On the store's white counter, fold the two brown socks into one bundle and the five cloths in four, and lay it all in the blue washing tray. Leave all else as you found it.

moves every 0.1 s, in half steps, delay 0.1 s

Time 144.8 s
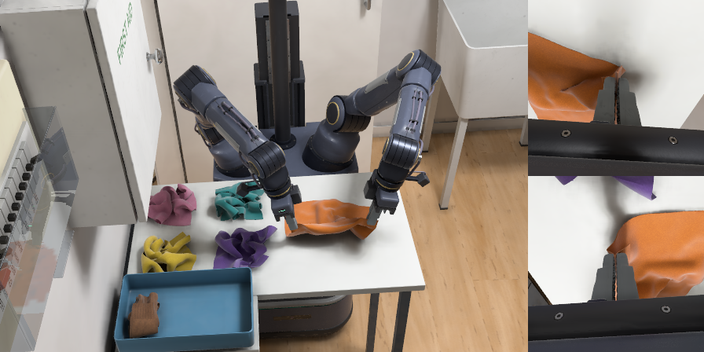C540 R507796549525597501498500600002e448729613 L556796551475597499503500400002e593733626

hold
hold
hold
R500498500 L502498504
R498498500 L506496504
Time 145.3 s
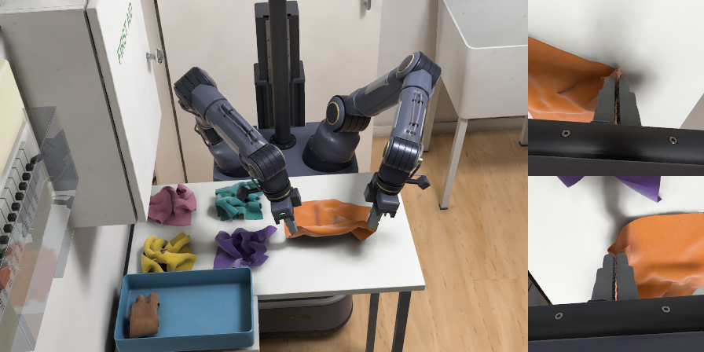C540 R507797549525597500498500600002e448729612 L556797550475597499503500400002e593734626

R498496500 L510492504
R496496500 L512492504
R496496498 L512492504
R496496498 L512494504
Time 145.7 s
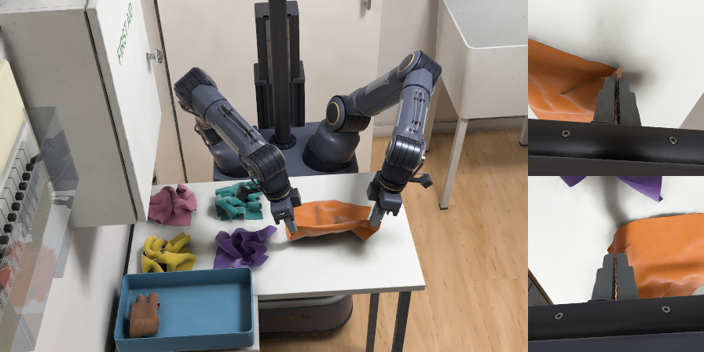C540 R507797548525597500498500600002e448729612 L558796551475597499503500400002e593733627

L510494504
R494496500 L510494504
L508496504
hold
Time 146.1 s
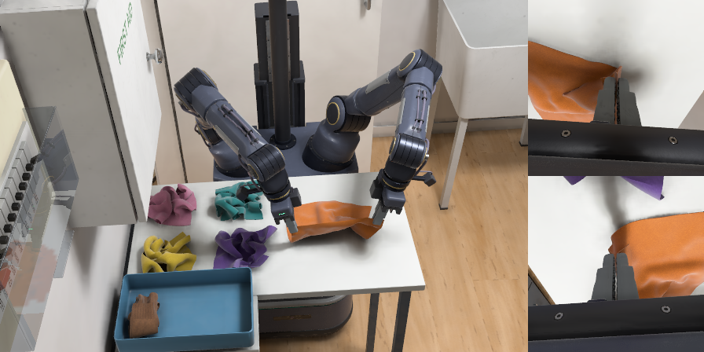C540 R507796548525597500498500600002e448729612 L560795551475597499503500400002e594733628

hold
hold
R492494506500500506500 L504494506500500490500
R494488512500500510500 L504488512501500484500
R495484518500500514500 L503484516501500478500
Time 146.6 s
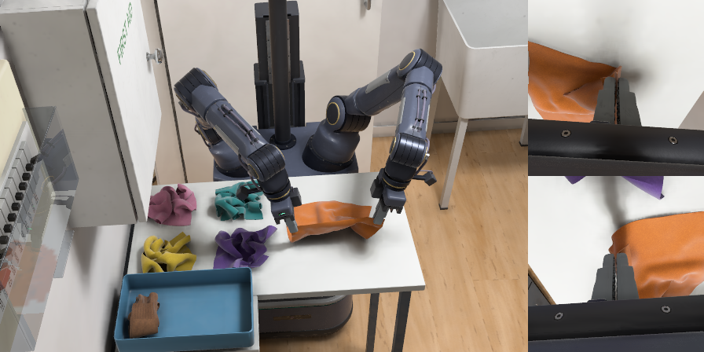C540 R507796548525597501498500600002e448729612 L560794551476597499503500400002e593732628

R497482520500500514500 L503484516501498476500
R497480522499500516500 L501482516501500474500
R499480522499500516500 L499482518501500474500
R499480522500500514500 L499482518501500474500
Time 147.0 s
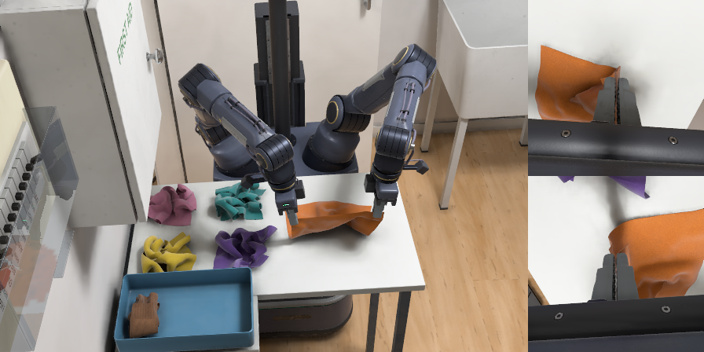C540 R507792552516599500498500600002e451727614 L560791554492600499503500400002e589729629

R499480520500500512500 L499482518501500476500
R499484518500500512500 L498486514501500480500
R501486516500500510500 L498488512501500482500
hold
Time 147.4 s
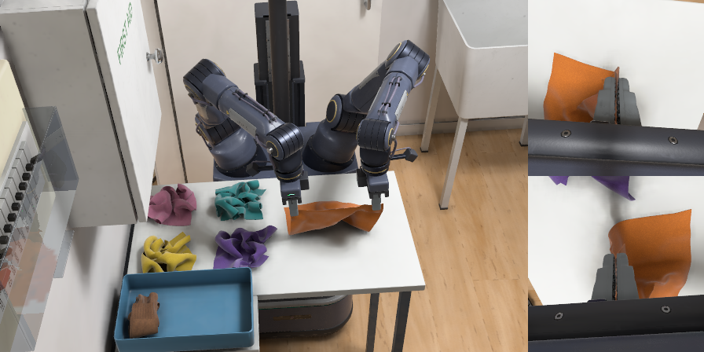C540 R508788556506600500498500600002e454726616 L560788557509600500503500400002e585727630

hold
hold
hold
hold
hold
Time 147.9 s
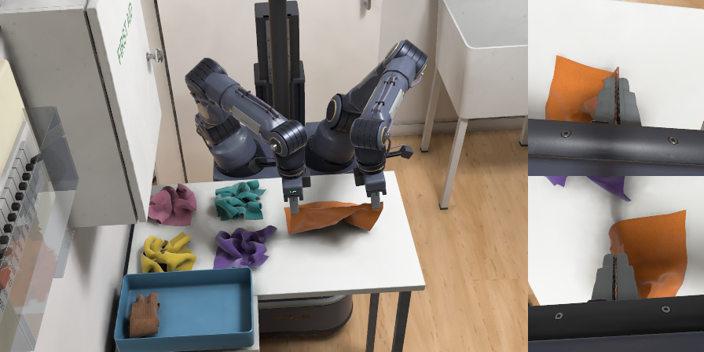C540 R508787557504600500498500600002e455726617 L560787558513599500503500400002e584726629

L498500504
hold
L498498502
hold
R500498502
hold
R498506508500498502500 L498506506
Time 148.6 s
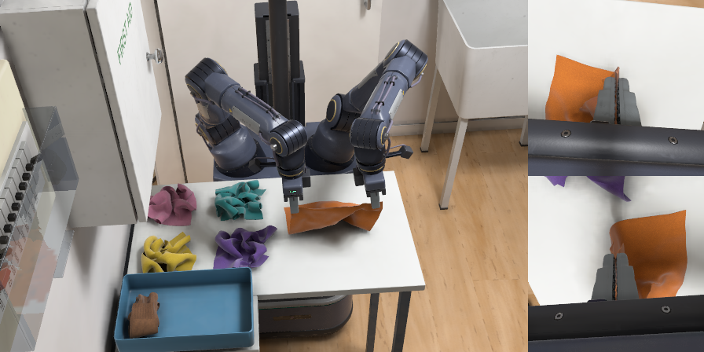C540 R508787557504600500498500600002e455726617 L559787558513599500503500400002e584726630

R495518518500496504500 L498516512500496504500
R495526524498494504500 L495526516500494506500
R495530528498496504500 L495532518498496508500
R495532530500498504500 L495532520498498508500
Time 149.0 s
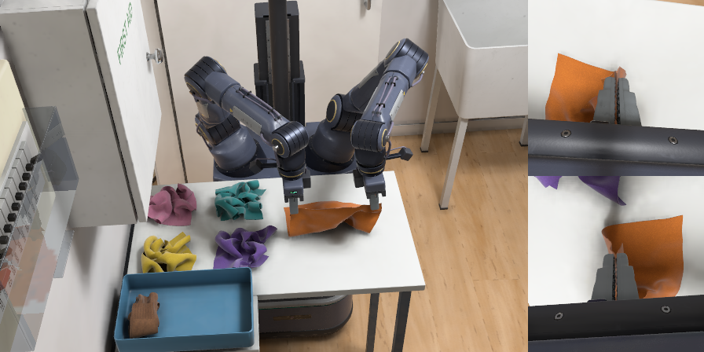C540 R508791559502600500495500600002e454725618 L559791560511599501505500400002e585726631

R495532530 L495530522500498508500
R495528526 L493528522500500506500
R493528526 L493528522500500506500
R493528524 L495526520500500506500
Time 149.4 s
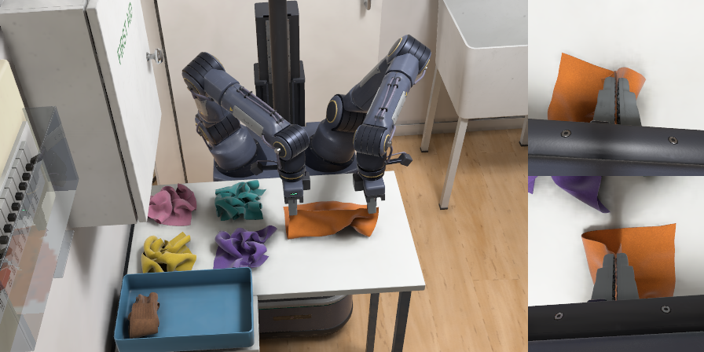C540 R507798565500600500495500600002e453723620 L558798564506600500506500400002e587725634

R495528522 L497526518500500506500
R497526518 L497526516500500504500
R498526514 L498526514500500504500
R498526512 L500526512
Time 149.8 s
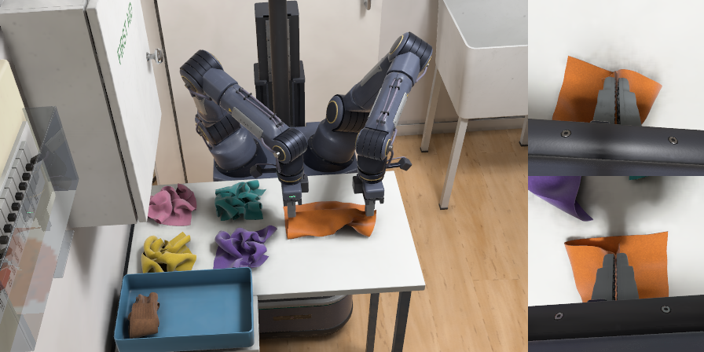C540 R506804570500600500495500600002e452722622 L557804568502600500506500400002e588725636

R498524510e506500500 L500522510500500502500
R498518506 L498518506
R500512504 L500514504
R500514502 L500510502
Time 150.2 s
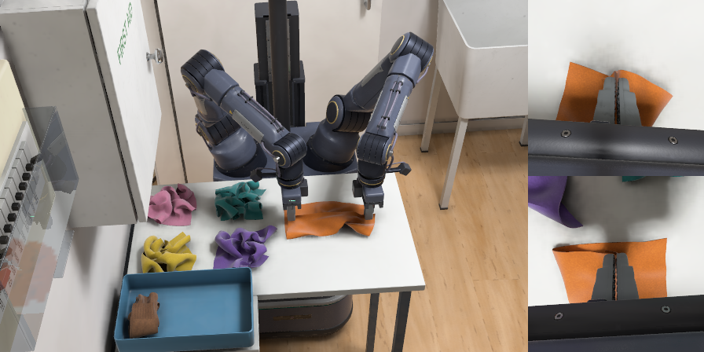C540 R506809571500600500495500600002e452722622 L557809569500600500506500400002e589725636

R500510502 L500506502
R498504502
hold
hold
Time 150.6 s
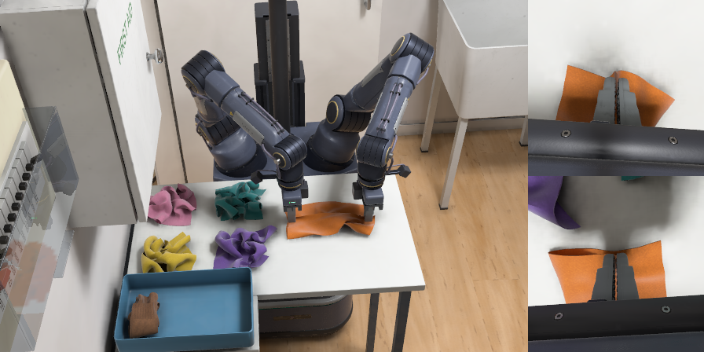C540 R506811571500600499494501600002e453723621 L557811569500600500506500400002e589726636

R498502504500498500510 L500502504500500500510
R498504506500498500512 L500502506500500500512
R498504510 L500502510
R496504512502500500519 L502502510500500500517
R496504512 L502502510
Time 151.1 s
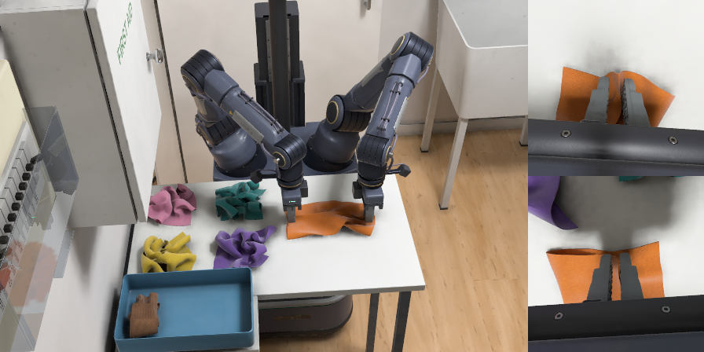C540 R506811572500600499494501600015e452722622 L557811570500600500507500400020e589725637

R498504510500500500508 L502502510500500500507
R498504510 L500502512
R498504510502500502507 L500502512500500500508
R496504514502500502500 L500502512
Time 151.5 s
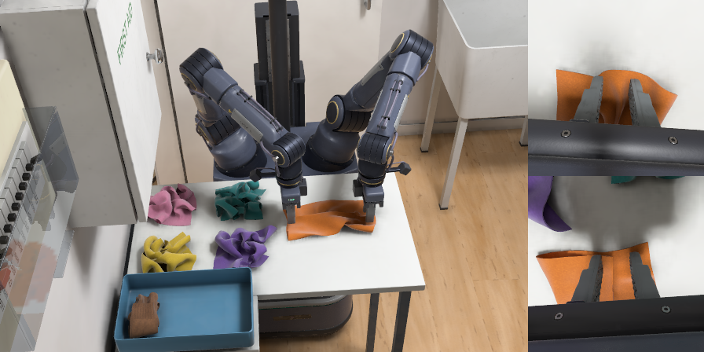C540 R505811574501600499494501600035e451722623 L558811572499600500507500400034e589725638

R496504514502500500506 L502502512500500500506
R496504514 L502502512
R498504510502500500504 L500502510500500498505
R498504510 L500502510
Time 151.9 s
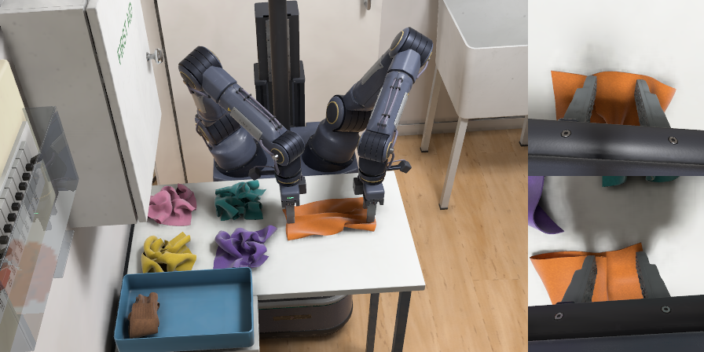C540 R505811576501600499494501600046e451721624 L558811574499600500507500400046e589724640

R498504510 L500502508
L500502506
hold
hold
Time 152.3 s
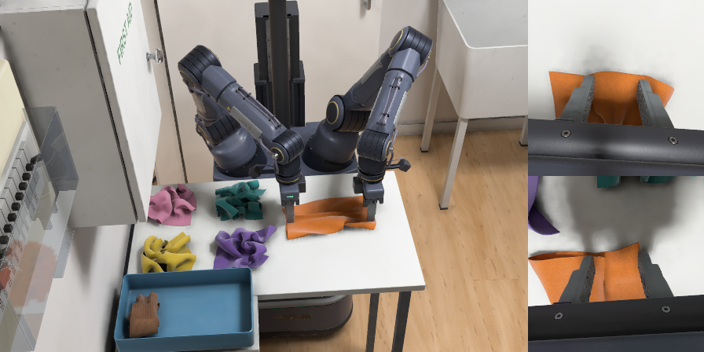C540 R505811577501600499494501600046e450721624 L558811575500600500507500400046e589723641

R496490504502500494500 L506488502500500506500
R492476504502500488500 L512474502500500514500
R490462504501500484500 L516460503497500516500
R490458504501500482500 L516458503499502518500
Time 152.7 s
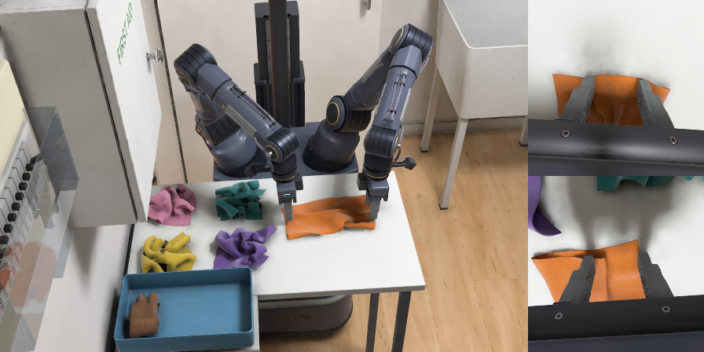C540 R504808577506600500494500600046e448720626 L560808575494600500507500400046e590723644

R492460502501500484500 L514460502499500516500
R494468502500500486500 L512468502500500514500
R496480502 L506480502
hold
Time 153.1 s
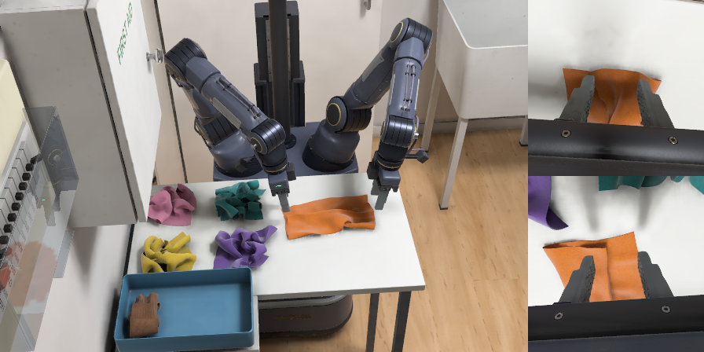C540 R502800577517599500494501600046e441719631 L563800575483599499506500400046e591722649

hold
hold
R506504492500502504500 L484504495500502496500
R517510483500502508500 L468510491500502492500
R523514477500502510500 L458514489500502490500
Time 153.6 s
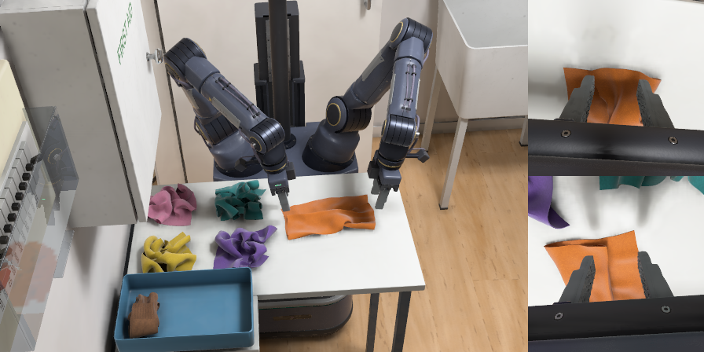C540 R503800576516599500495501600046e441719630 L562800575484599499506500400046e591722649

R525516477500504510490 L456514489498504490490
R521516483500504510500 L460516491498504490500
R516516489500502508500 L468516495500502492500
R512516494 L478516499
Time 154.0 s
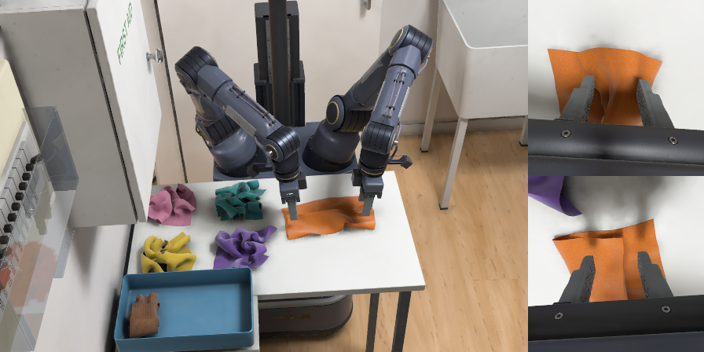C540 R508804571509600500497500600046e449722623 L554804572491600499503500400046e589723641

R508518498 L486518502e507508484
R504518502 L492518502
R502518502 L494518502
R500516502 L494516502
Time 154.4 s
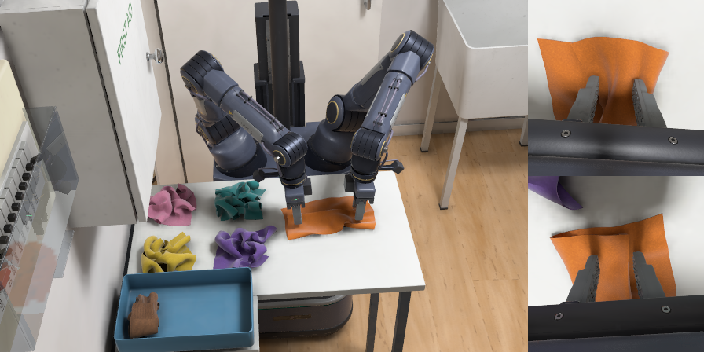C540 R510808570507600500497500600036e452723621 L550808572493600500503500400036e590725638

R500514502 L494512502
hold
R500502502 L500500502
hold
